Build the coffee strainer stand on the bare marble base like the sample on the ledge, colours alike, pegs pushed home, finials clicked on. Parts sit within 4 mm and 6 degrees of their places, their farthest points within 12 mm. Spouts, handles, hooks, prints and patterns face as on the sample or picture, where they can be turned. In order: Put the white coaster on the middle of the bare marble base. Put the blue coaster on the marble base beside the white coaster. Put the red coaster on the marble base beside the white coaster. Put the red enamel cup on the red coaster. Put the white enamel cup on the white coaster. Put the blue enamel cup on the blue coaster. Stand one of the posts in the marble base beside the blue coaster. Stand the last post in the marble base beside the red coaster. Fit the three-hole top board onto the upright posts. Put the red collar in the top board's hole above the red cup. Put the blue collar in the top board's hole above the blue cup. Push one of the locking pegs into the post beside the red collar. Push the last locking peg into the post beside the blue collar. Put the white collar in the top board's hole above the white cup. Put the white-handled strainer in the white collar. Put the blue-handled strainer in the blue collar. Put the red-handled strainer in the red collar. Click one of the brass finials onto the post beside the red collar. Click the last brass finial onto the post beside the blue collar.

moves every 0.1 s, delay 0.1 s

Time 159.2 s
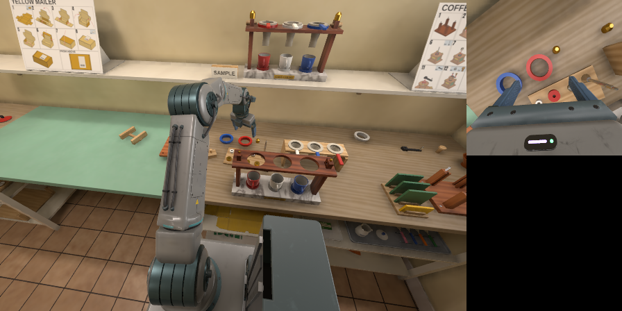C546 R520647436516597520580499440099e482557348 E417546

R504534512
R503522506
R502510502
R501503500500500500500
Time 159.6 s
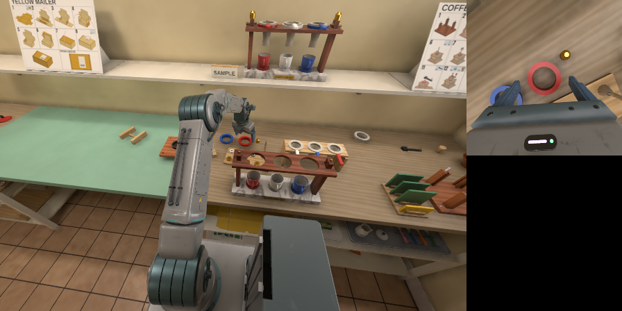C546 R521658439516597521579500439099e484564352 E417546

hold
hold
R500506501
R501511502
R501514502
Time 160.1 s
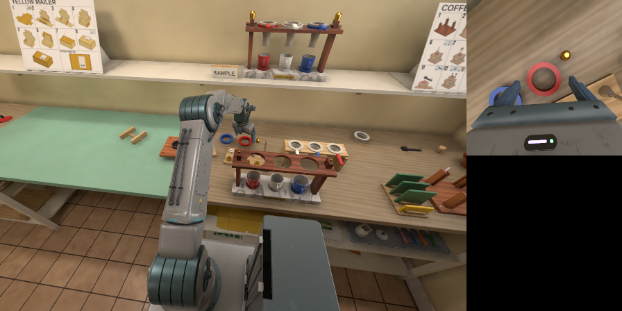C546 R521660440516597521579500439099e484566354 E417546

R501511502
R501506502
hold
hold
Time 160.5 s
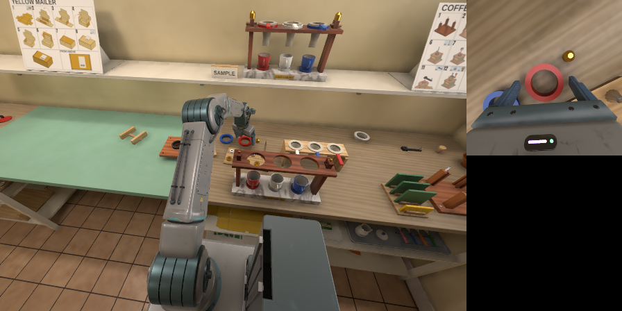C546 R522663440516597521579500439099e485568355 E417546

R500500499
R500500499500500500460
R500500500500500500460
R500500500500500500460
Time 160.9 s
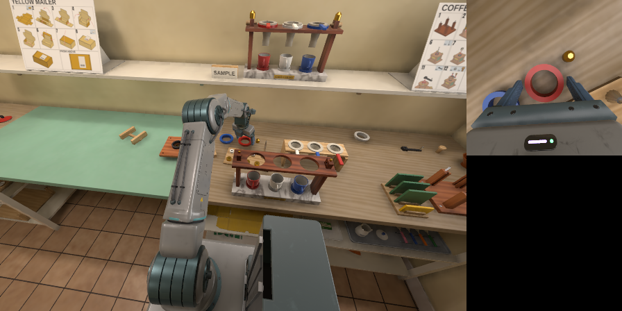C546 R522664440516597521579500439078e485568355 E417546

R500500500500500500490
R500498500500500500490
R500490500500500500490
R500480499
R500465496
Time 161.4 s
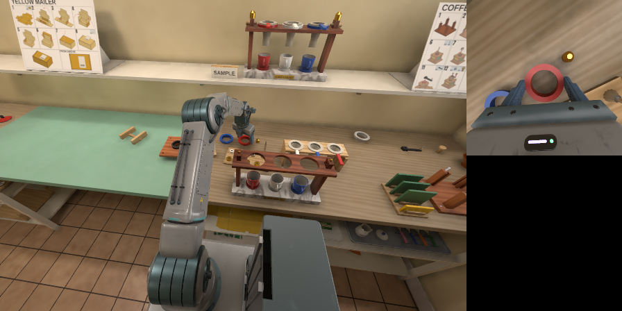C546 R522661440516597521579500439078e484567354 E417546

R500454492500501500500
R501450483500502500500
R501452474500503500500e498465472
R502456465500503500500
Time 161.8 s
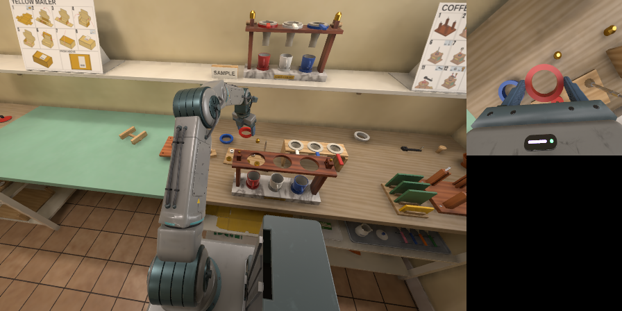C546 R522640434517596521578500437078e483553344 E417546

R503461459499504500500
R503468454499505500500
R503473451499505500500
R504475449500505500500
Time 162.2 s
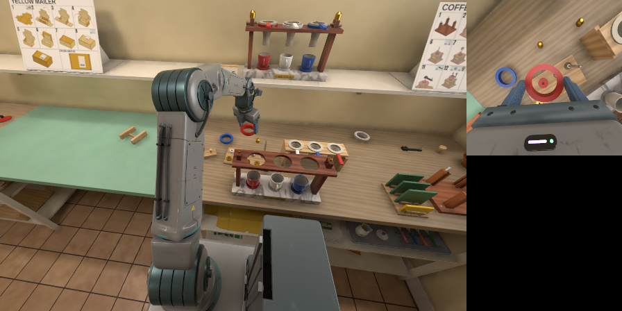C546 R523626417518596519574500433078e481541332 E417546

R503475448500505500500
R503476448499506500500
R503476449499506500500
R503476449499505500500
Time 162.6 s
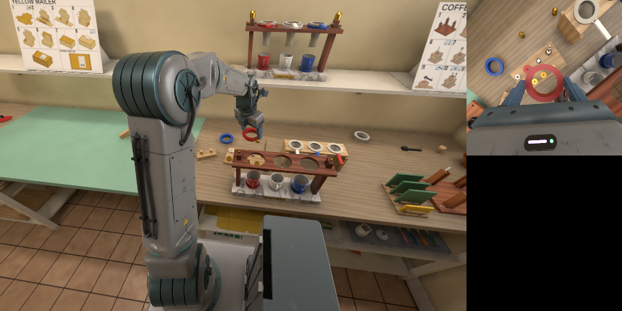C546 R525616396520596518569500427078e478529313 E417546

R503475448499505500500
R503474449499505500500
R503477452499505500500
R503495462500504500500
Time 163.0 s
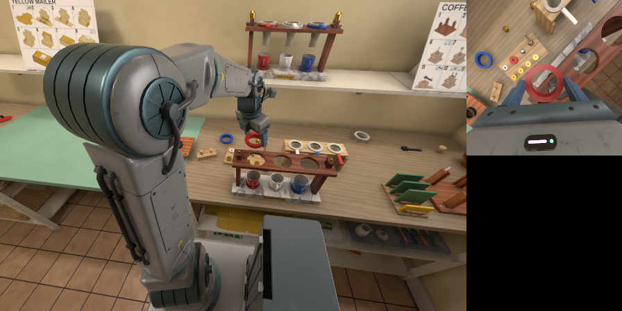C546 R526605374521596517563499423078e478522291 E417546

R502515474500503500500
R501523488
R500520497
R500512500
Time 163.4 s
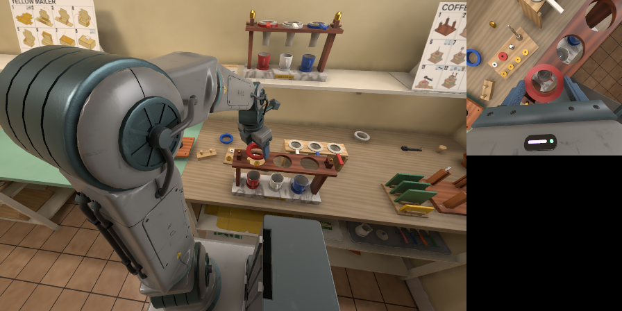C546 R526610364522596516561499420078e479520281 E417546

hold
hold
hold
R500504499
R500509499
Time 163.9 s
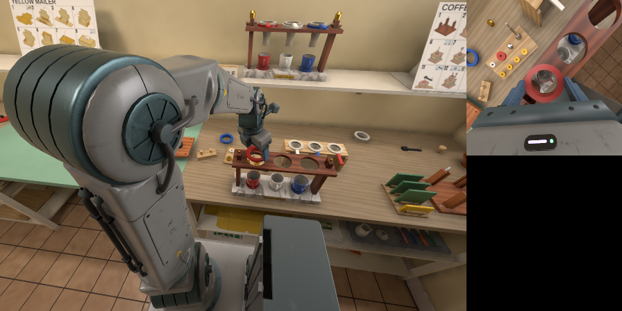C546 R527613365522596516561499420078e479520283 E417546

R500510499
R500509500
R499509499
R499508500
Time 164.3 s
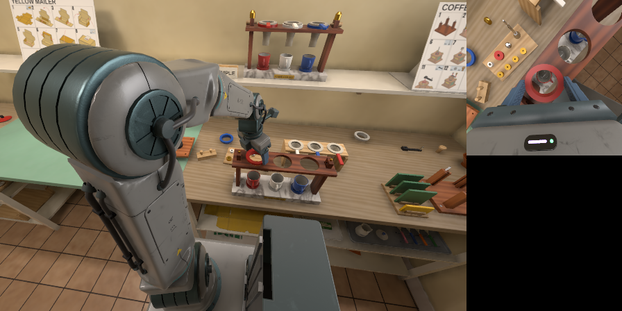C546 R527617364522596516561499420078e479521285 E417546

hold
R500501500
hold
hold
R500500500500500500511
